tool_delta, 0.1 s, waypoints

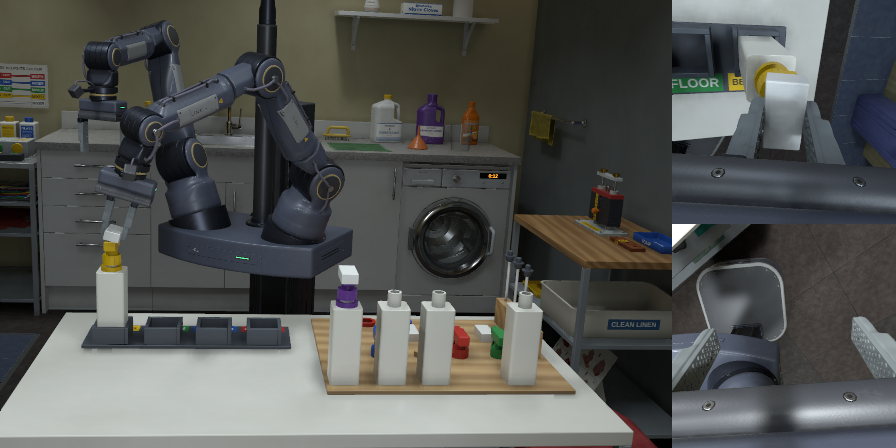R -553 279 1951, 0 100 0, -91 0 41, 110. L -433 394 1593, -26 97 -1, -96 -26 -8, 30. Base. Camera 635, 1 22 98, 100 -5 0

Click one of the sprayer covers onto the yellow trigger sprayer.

R500500500500500500500 L500506504511500500470 B500500500
